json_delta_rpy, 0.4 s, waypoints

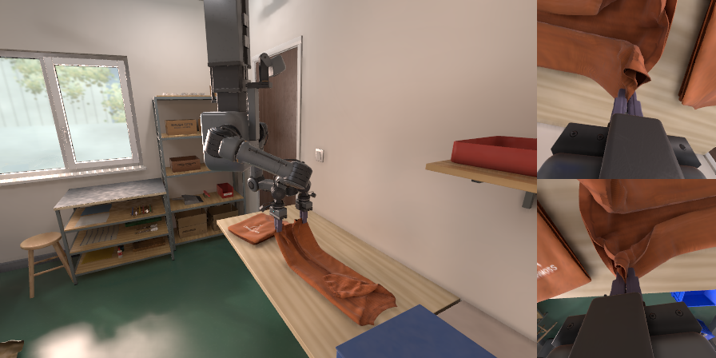R 213 32 950, 0 0 -100, 75 -67 0, 6. L 328 167 950, 0 0 -100, -75 67 0, 6. Base. Camera 513 -1198 1587, -26 93 -27, 96 27 -2

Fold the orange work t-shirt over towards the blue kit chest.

{"right": {"position": {"x": 22.4, "y": -21.9, "z": 49.7}, "rotation": {"roll": -0.2, "pitch": 0.2, "yaw": 0.0}, "grip": 0.05}, "left": {"position": {"x": 23.6, "y": -20.3, "z": 49.6}, "rotation": {"roll": -0.1, "pitch": 0.1, "yaw": 0.0}, "grip": 0.05}, "base": {"forward": -0.1, "left": 0.1, "turn_left": 0.0}}
